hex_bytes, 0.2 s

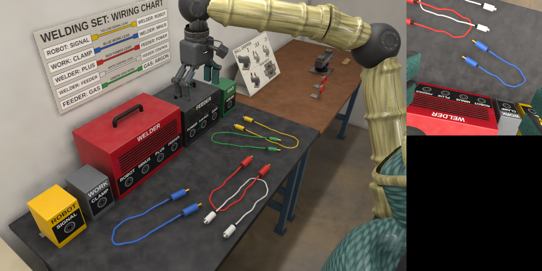R -18 428 790, 0 100 0, -64 0 -76, 112. Base. Camera 932, 0 60 80, 100 0 0

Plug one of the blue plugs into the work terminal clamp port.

7D580D9217FE8029395B9800800800
